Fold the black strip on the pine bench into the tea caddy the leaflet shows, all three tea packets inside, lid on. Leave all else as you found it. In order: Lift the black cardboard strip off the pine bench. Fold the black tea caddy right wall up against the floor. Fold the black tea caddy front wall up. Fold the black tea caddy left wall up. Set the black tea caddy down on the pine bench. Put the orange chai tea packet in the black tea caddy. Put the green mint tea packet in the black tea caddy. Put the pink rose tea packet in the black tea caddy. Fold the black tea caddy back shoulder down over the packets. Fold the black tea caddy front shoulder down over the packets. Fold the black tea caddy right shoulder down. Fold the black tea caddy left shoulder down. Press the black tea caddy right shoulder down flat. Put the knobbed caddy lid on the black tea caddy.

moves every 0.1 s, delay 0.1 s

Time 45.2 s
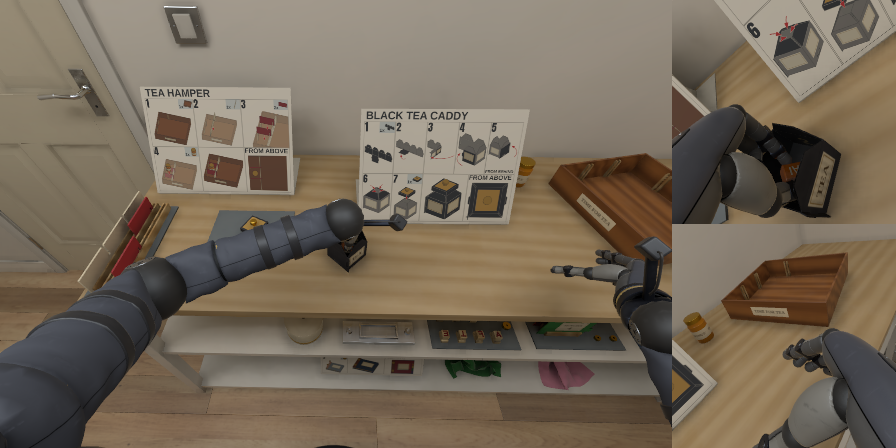C547 R622624341476564573595499532094t515492624i521601626m504601626r488602621l472601604e611617220 L508646368500600500502500400007t515468624i515438626m506455562r490458556l478458550e434600308

L500501500
Lm500500501l500500501
hold
L500497500e499496503
L500490502
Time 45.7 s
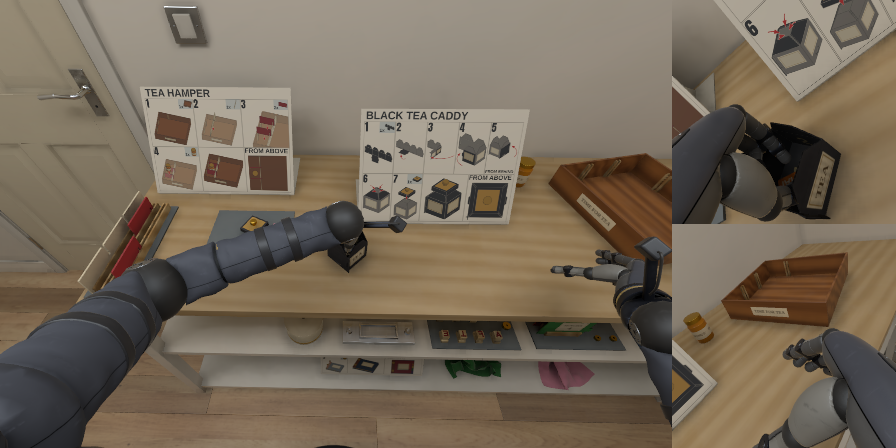C547 R622624341476564573595499532094t515492624i521601626m504601626r488602621l472601604e611617220 L508646368500600500502500400011t515471624i515435626m506455563r490458556l478458551e434601308

L499482504m500501502r500500502l500501501
L496475504500499499500m500499504l500500503
L491471504500499498500t500502500i500499500m500501506r500501506l501502505
L478475504500500494500m500500504r500501504l501501503
L463484503500500490500m500503505l501502504
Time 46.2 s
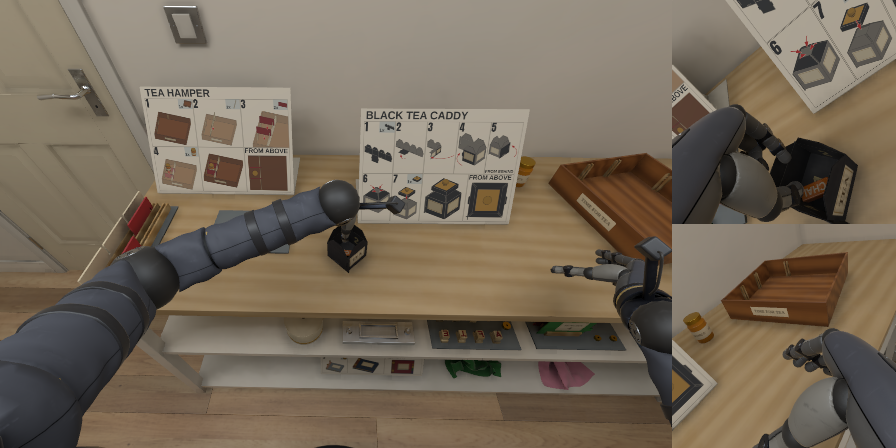C547 R622624341476564573595500532094t515492624i521601626m504601626r488602621l472601604e611617220 L505635370503600500503500400012t515472624i515434626m506456568r490459560l478460555e432596310

L449495503500499486500m500501504r500500502e442498479
L441502503500499484500l501501503
L438505503500499483500m500500502r500500502l500500502
L439505503500499482500m500499502r500500502
L439505503500500482500r500500502l500500501
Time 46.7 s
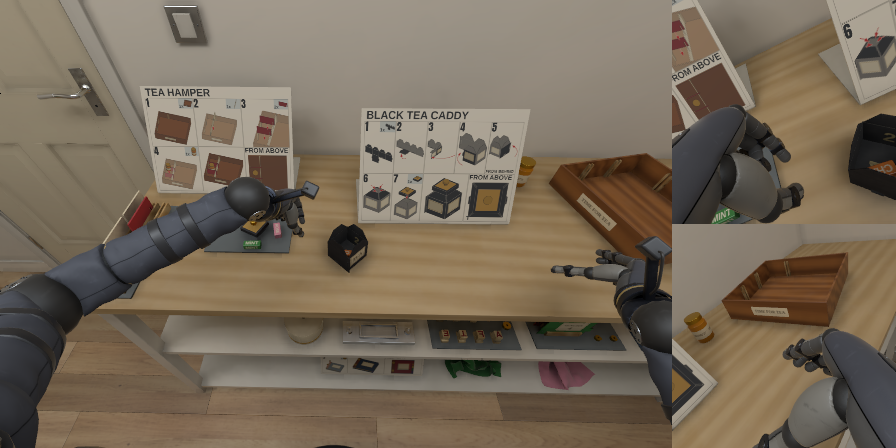C547 R622624341476564573595499532094t515492624i521601626m504601626r488602621l472601604e611617220 L477633371530595501504500400013t515473624i515433626m507458573r490460564l479461559e403595297

L439505503500500483500r500500502e455479463
L438506503500499483500e462475467
L440506502500499483500
L443505503501499484500e480487475
L448504504501498485500e490503477
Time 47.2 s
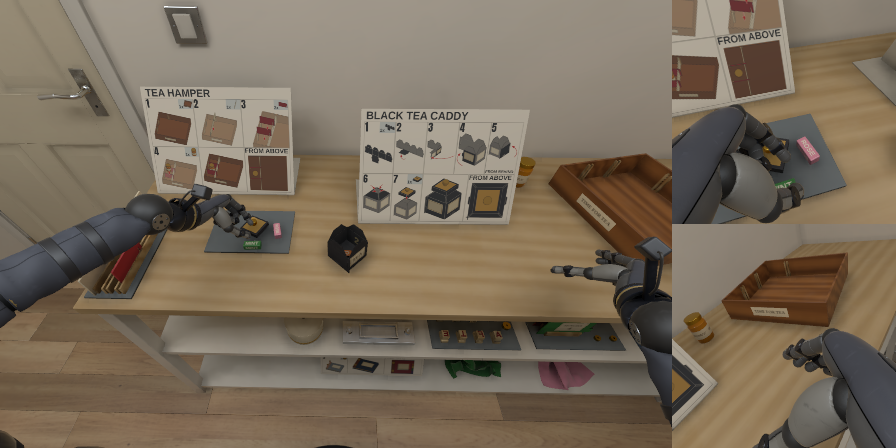C547 R622624341476564573595499532094t515492624i521601626m504601626r488602621l472601604e611617220 L445636371558581502505500400013t515473624i515433626m507457574r490460566l479461560e381585277

L460503502500499488500e498513482
L473502501500500491500e501513489
L487501500
hold
hold
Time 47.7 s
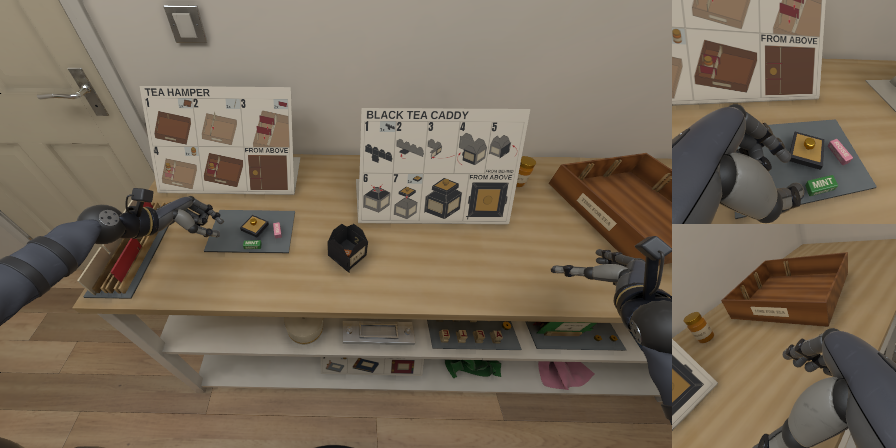C547 R622624341476564573595499532094t515492624i521601626m504601626r488602621l472601604e611617220 L429636372571571504506500400013t515473624i515433626m507457574r490460566l479461560e379588269

L501500500
hold
L502503500
L505507500
L511514501
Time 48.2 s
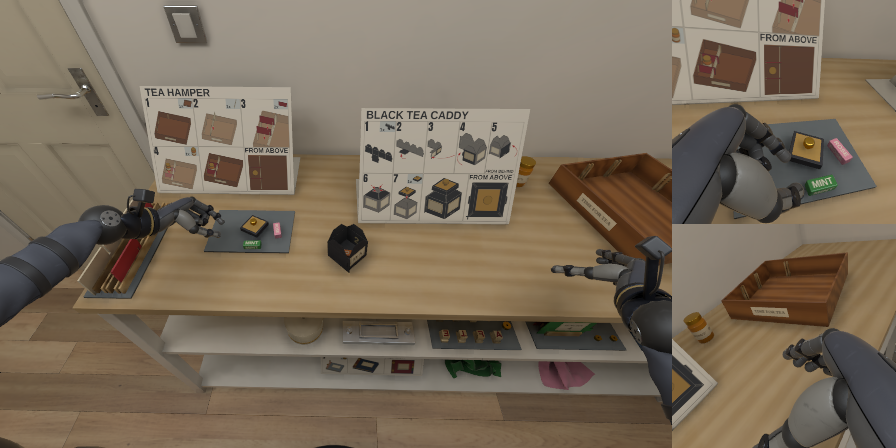C547 R622624341476564573595499532094t515492624i521601626m504601626r488602621l472601604e611617220 L430637372570571504506500400013t515473624i515433626m507457574r490460566l479461560e379588269

L517522501500501500500
L520527501
L520527501500501500500
L517522501t500493500i500506500
L513516500t500490500
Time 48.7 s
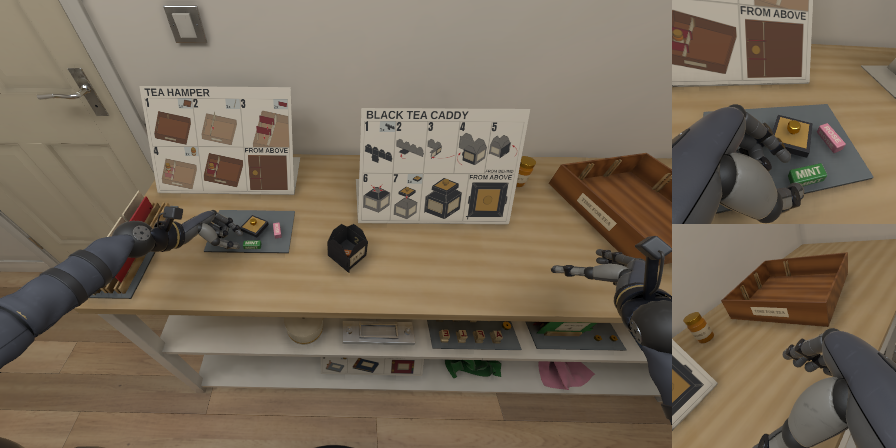C547 R622624341476564573595499532094t515492624i521601626m504601626r488602621l472601604e611617220 L439650373571571503504500400013t515473624i515434626m507457574r490460566l479461560e385596272

L508510500t500496500i500506500
L504506500t500496500i500505500
Lt500497499i501507498
Lt501491497i502510496m500500497r500500497l500500498
L500499500t500493498i501507498l501500497
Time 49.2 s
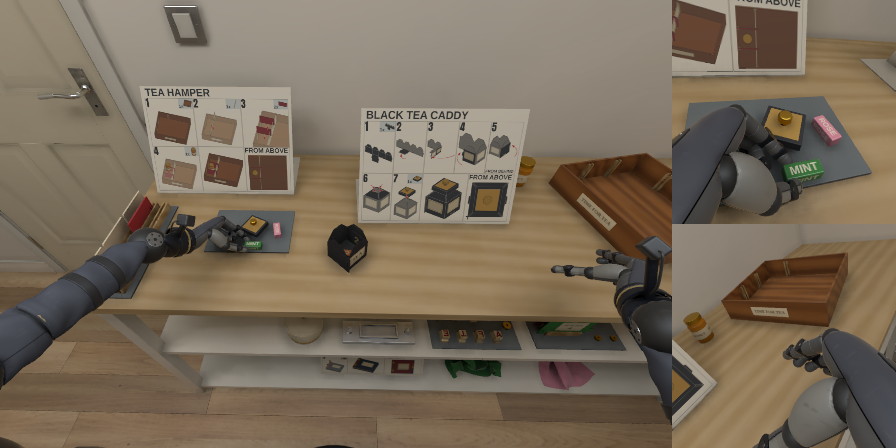C547 R622624341476564573595499532094t515492624i521601626m504601626r488602621l472601604e611617220 L442654373571571503505500400005t515468625i515439626m507457574r490460566l479461560e388599273

L500496500i501506498m500500497
L501489500m500500497r500500497l501499497
L502480500t501493498m500500497
L506472500500500502500
L516466499500501506500m500500497r500499498l500500498
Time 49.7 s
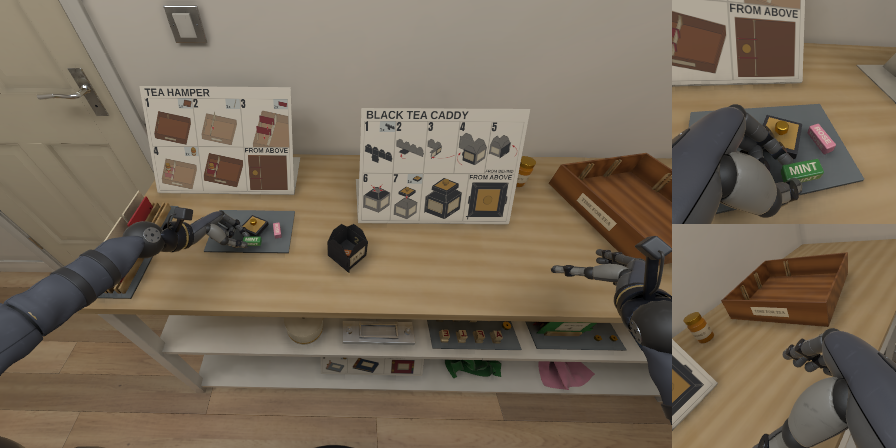C547 R622624341476564573595499532094t515492624i521601626m504601626r488602621l472601604e611617220 L443647373570571503505500400005t515468624i516439625m507456569r490460561l479460555e386597273

L527463498500501509500i501507498m500500497
L539465497500501512500r499499498l500499498
L546469496499501515500t501491498i501508498m500499498r499499498
L551473497500500517500t501490497i501510497m500499498r499499498l500499498
L553477498500500518500t501488496i501511496m500499498r500499498
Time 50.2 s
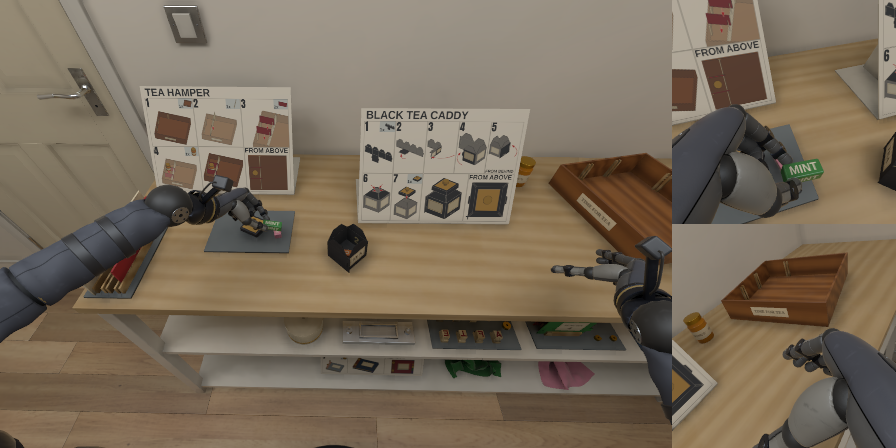C547 R622624341476564573595499532094t515492624i521601626m504601626r488602621l472601604e611617221 L461630372553585501503500400005t515468624i516439626m507456565r490458558l479459553e386589281

L555481497500500519500t501487496i502513496m500500498r500499498l500499499
L556486497500500519500t501486495i502514495l500499499
L558492496500500519500
L557497496500501519500e560497538
L553503496500501518500t502487496e560493532
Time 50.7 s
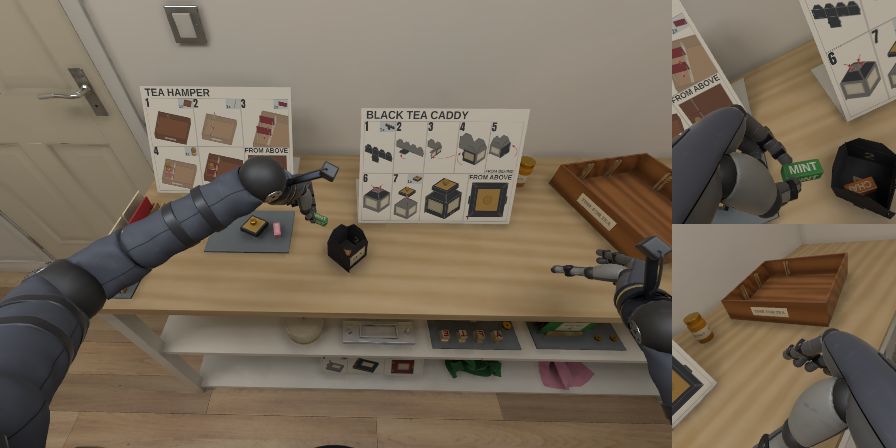C547 R622624341476564573595499532094t515492624i521601626m504601626r488602621l472601604e611617220 L491623371521598501503500400005t515467624i515439625m507455563r490457556l478458551e410594302

L544506497500500515500t501491498i501510497
L531507497500500511500t501495499i501506498
L518505498500500506500m500500501l500501501
Lt501493498r500500501
Lm500500502l501501501
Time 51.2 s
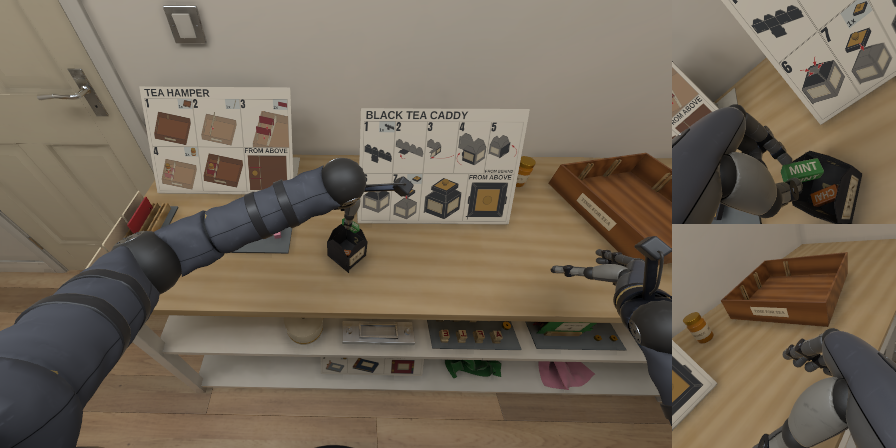C547 R622624341476564573595500532094t515492624i521601626m504601626r488602621l472601604e611617220 L508626370500600500502500400006t515468624i515439625m507455563r490457556l478459551e433592314

L499500500
hold
L500503500
L500509499
L500518500
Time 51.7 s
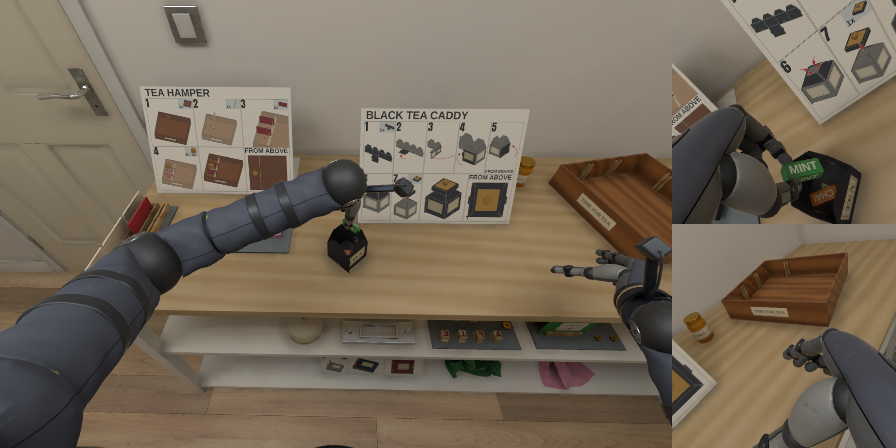C547 R622624341476564573595500532094t515492624i521601626m504601626r488602621l472601604e611617220 L507627370500600500502500400005t515468624i515439625m507455565r490457557l479459552e434592314

L500527501
L500530503
L501528504
L501522503t500497499i500504499
L500515501t500499500i500501500
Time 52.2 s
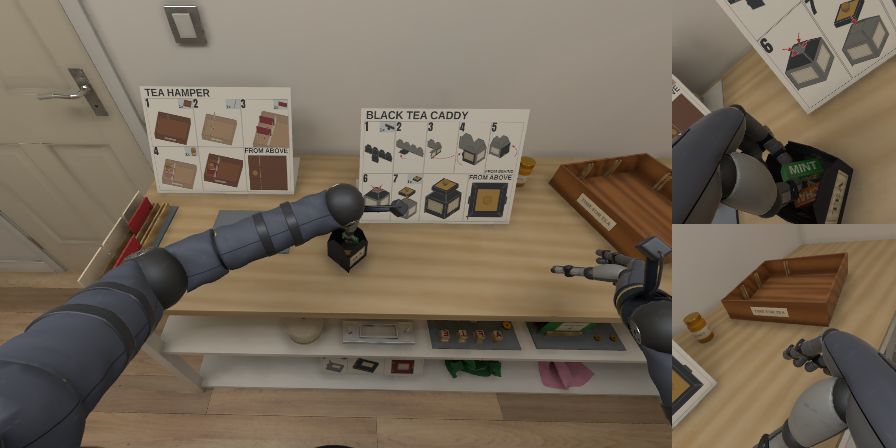C547 R622624341476564573595500532094t515492624i521601626m504601626r488602621l472601604e611617220 L508641371500600500502500400005t515468624i515439625m507455565r490457557l479459552e435597311

L499509501t500501500i500499500e500500500
L499504501t500503500i500497500
L500501500
Li500498500
L500499499500500501500
